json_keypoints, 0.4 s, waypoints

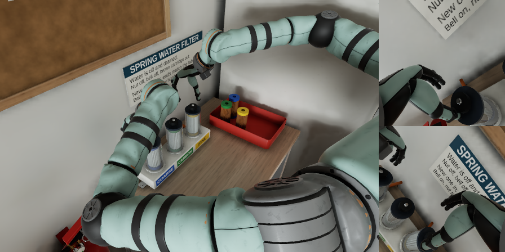R 573 55 233, 0 0 -100, 88 47 0, 76, tips 13 -5 104, 18 83 105, 3 83 105. L 537 248 167, 0 0 -100, -86 -52 0, 55, tips 14 0 104, 17 -68 105, 3 -68 105. Base. Camera -13 420 670, 65 -42 -64, -55 -84 -1
{"right": {"points": [573.0, 55.1, 353.4, 531.1, 33.0, 233.2, 615.8, 78.0, 233.6], "thumb": [12.7, -5.1, 104.4], "index": [17.8, 83.2, 105.4], "middle": [2.9, 83.5, 105.2]}, "left": {"points": [537.4, 247.0, 286.9, 505.1, 228.2, 166.9, 569.3, 266.9, 167.0], "thumb": [13.9, -0.3, 104.2], "index": [17.4, -67.8, 105.3], "middle": [2.9, -67.8, 105.0]}, "base": [0.0, 0.0, 0.000]}

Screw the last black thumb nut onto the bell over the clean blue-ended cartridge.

{"right": {"points": [575.9, 56.1, 351.7, 533.6, 33.8, 231.6, 618.6, 79.1, 231.9], "thumb": [12.8, -5.5, 104.3], "index": [17.8, 82.6, 105.3], "middle": [3.0, 83.4, 105.2]}, "left": {"points": [564.4, 233.5, 284.9, 538.8, 216.1, 165.0, 588.8, 251.9, 164.9], "thumb": [9.9, -14.3, 103.9], "index": [17.4, -67.9, 105.3], "middle": [3.0, -67.9, 105.0]}, "base": [-0.1, 0.3, 0.000]}
